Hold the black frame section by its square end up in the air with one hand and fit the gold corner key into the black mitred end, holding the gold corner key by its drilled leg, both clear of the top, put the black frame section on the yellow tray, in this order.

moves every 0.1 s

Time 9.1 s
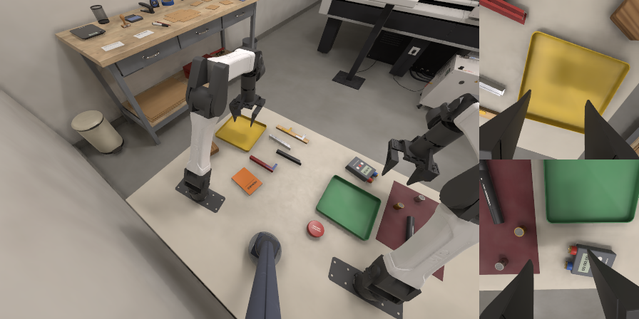C556 R626632317498600499413499549075 L498637388501600499412501548075

R500500500500500500497
R501503512502502497500 L504500499500504498500
R502508530504505492496 L510499497500511494496
R500511549507507488500 L516499495501519490500
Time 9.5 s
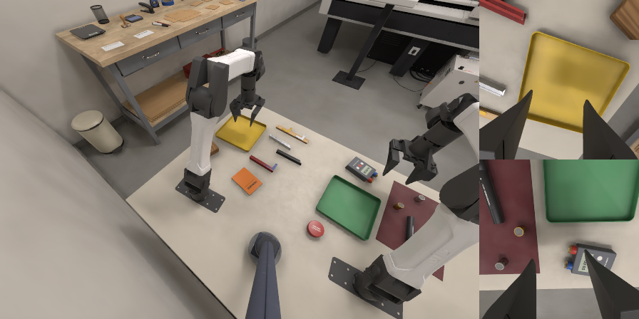C556 R626632318500600500413500550068 L498637388502600498413502550071

R496514566510507485496 L521500492501525488500
R489515576512507484500 L525501489501530486500
R484515579513507485497 L528499488502531485496
R479512578515508487500 L528496490503532485500
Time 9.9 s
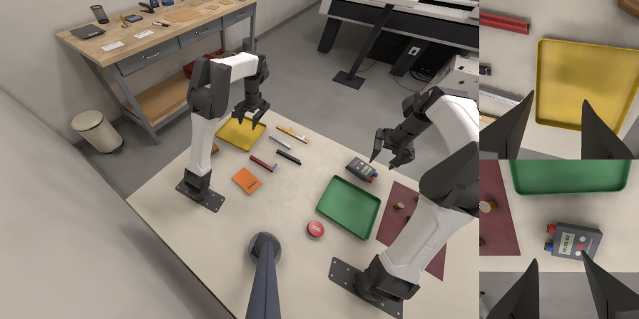C556 R621636337512599509415506552061 L504639385509599495427510568067

R476509576516508488496 L526495491503531485500
R471508571516508490500 L525496491503531485500
R467508567516507491497 L525497490503530485495
R465508563515506493500 L525497489503530485500
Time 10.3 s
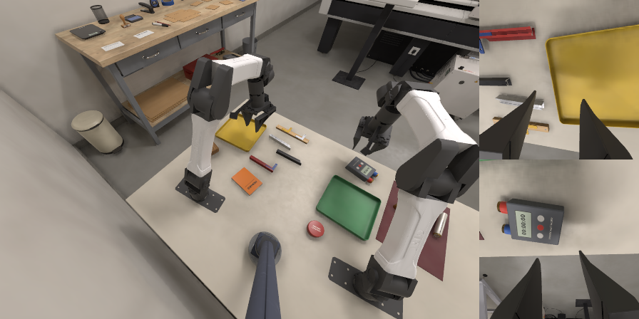C556 R611637355521595522417505556054 L509639383518598492448516584062

R465508557514506494500 L526496489504530484500
R467508550513505496500 L527496490505531484500
R470508541510504497500 L527496490505530484496
R478507530508503498500 L527496490505530483500
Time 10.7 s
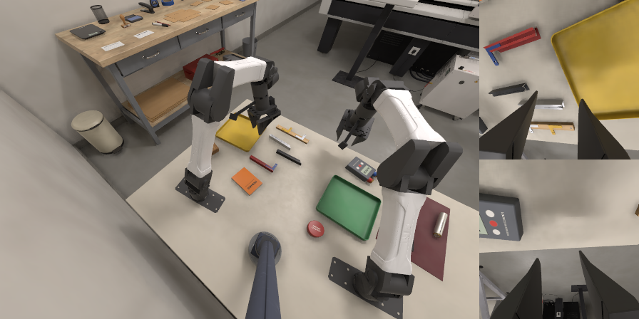C556 R601638367524592532418502557054 L515640380526596488471519594058

R487506522 L527496489505530483500
L527495488505530483500
L528494487506530483495
R502504509 L529492486507530482500
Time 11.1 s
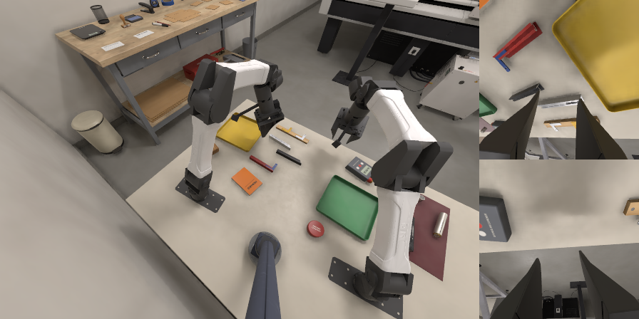C556 R598638370524591534418500557054 L521640377533593483497519598053

L529492485507530482500
L529492485507529482500
L529492485507529482496
L529492485507529482500
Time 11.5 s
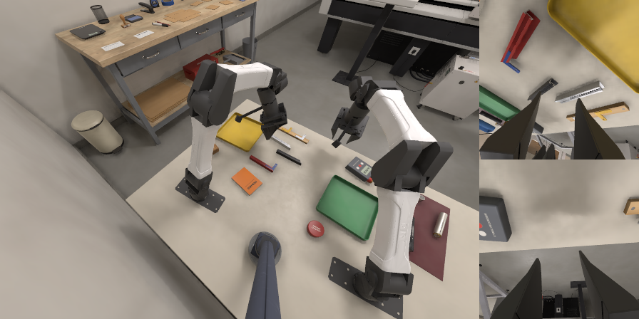C556 R598638370524591534418500558054 L528640373540589478522513597049

L528492484507528481500
L528492485507527481500
L529491486508526480496
L531492489509523481500
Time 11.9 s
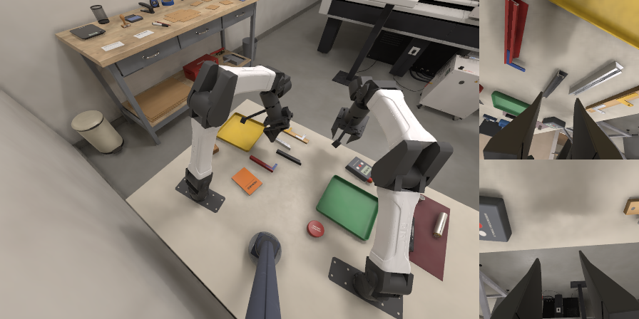C556 R598638370524591534418500558054 L534640369545585473544505590045

L532495492511520481500
L528502492509515484500
L519511490506509488500
L511516489
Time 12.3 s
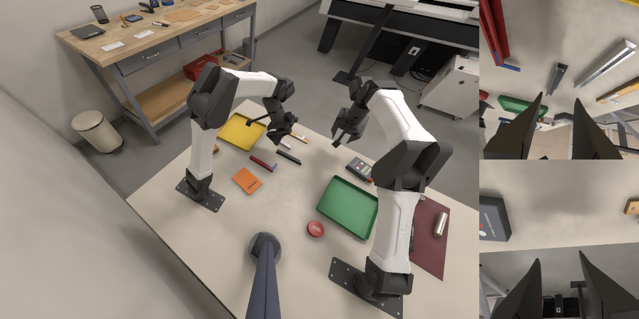C556 R598638370524591534418500558054 L539643367550582471555496584045

L504517488502503495500
L502511490
hold
L506495498
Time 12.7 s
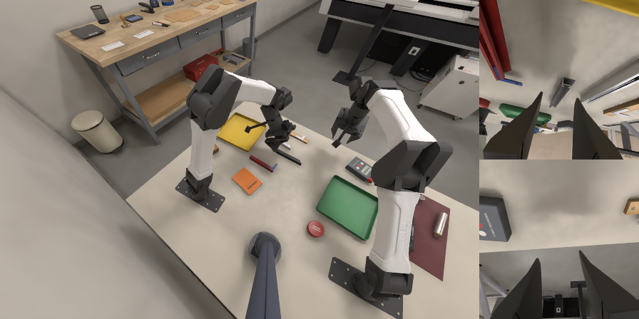C556 R598638370524591534418500558054 L538649364549582470556497583045

hold
L506492499502501495497
L510499497502503496497
L517511496503506496500
